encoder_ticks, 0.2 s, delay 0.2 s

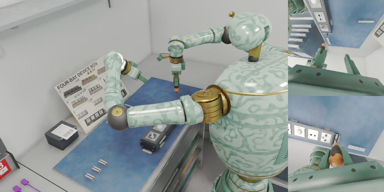R joints 111 0 -93 80 -113 108 -8, 466 67 214, 1 0 -100, 80 -60 1, 33. L joints 87 63 -58 97 147 -97 -16, 512 255 285, 12 -67 -73, 98 17 0, 55. Torso joints 281. Base. Camera -416 778 904, 72 -41 -56, -54 -84 -8
3315,2046,992,2962,759,3281,1962,33,3035,2770,1387,3154,3721,945,1870,55,281,0,0,2048

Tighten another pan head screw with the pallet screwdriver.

3283,2051,1031,2970,700,3326,2493,0,3035,2769,1387,3154,3721,945,1871,55,281,0,0,2048
